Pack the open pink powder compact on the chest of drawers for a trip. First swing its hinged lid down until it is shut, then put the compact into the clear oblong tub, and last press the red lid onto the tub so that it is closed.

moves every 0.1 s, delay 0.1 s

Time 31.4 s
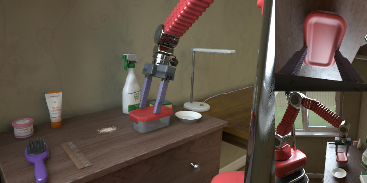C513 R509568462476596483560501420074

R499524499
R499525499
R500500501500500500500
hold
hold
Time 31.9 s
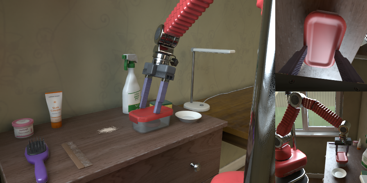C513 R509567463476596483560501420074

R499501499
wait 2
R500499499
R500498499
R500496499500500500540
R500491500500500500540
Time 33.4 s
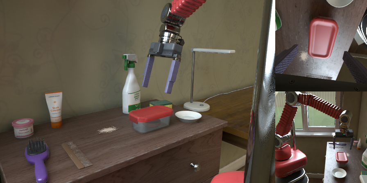C513 R516548467476596483560501420127

R501497500
hold
hold
hold
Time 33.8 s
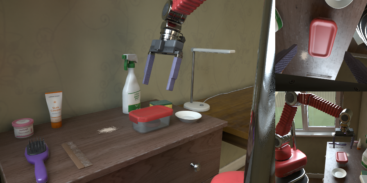C513 R516547468476596483560501420128

hold
hold
hold
hold
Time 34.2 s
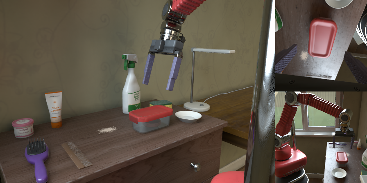C513 R516547468476596483560501420128

hold
hold
hold
hold
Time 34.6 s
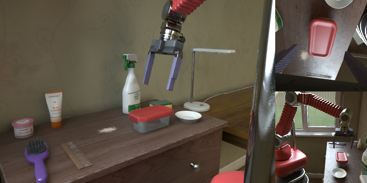C513 R516547468476596483560501420128

done
